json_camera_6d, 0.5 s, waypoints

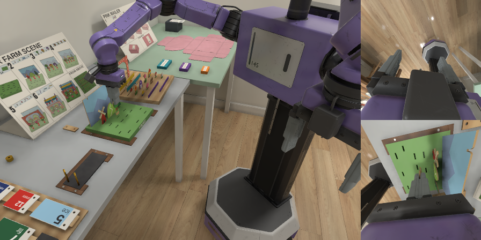R -246 -75 911, 1 80 60, -95 -19 27, 2. L 224 68 396, 0 81 59, -55 -50 67, 94. Base. Camera 595, 0 -81 -59
{"right": {"position": [-0.246, -0.075, 0.911], "rotation": [-0.327, 0.570, -0.754, -0.945, -0.191, 0.265], "gripper": 0.002}, "left": {"position": [0.224, 0.068, 0.396], "rotation": [-0.838, 0.322, -0.442, -0.546, -0.496, 0.675], "gripper": 0.094}, "base": [0.000, 0.000, 0.000]}

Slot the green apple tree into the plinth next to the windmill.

{"right": {"position": [-0.272, -0.042, 0.901], "rotation": [-0.330, 0.559, -0.761, -0.944, -0.199, 0.263], "gripper": 0.000}, "left": {"position": [0.224, 0.068, 0.396], "rotation": [-0.838, 0.322, -0.441, -0.546, -0.497, 0.674], "gripper": 0.094}, "base": [0.000, 0.000, 0.000]}
